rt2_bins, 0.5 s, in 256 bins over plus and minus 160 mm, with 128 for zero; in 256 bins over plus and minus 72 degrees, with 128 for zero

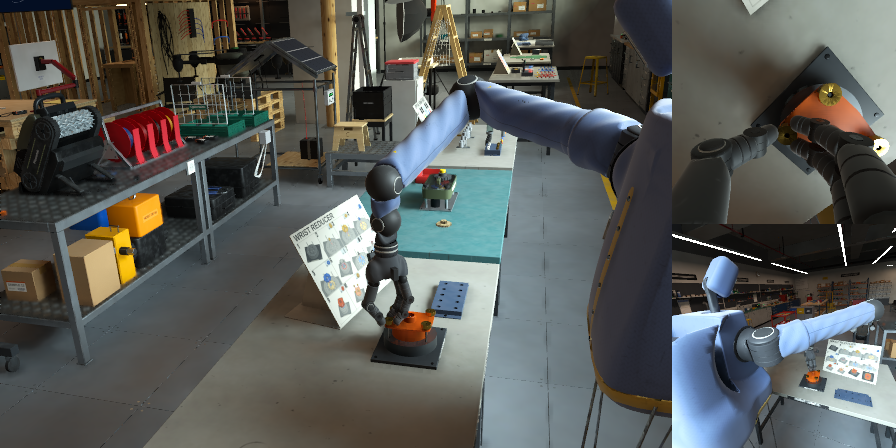R 639 -253 102, 0 0 -100, -74 -67 0, 14, tips 0 -19 177, 15 17 178, -15 19 178. Base. Camera 282 1134 871, 31 -89 -33, -95 -31 -5

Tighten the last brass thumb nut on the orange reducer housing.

0 128 126 128 128 128 38 254 128 128 128 128 128 128 128 128 128 128 128 128
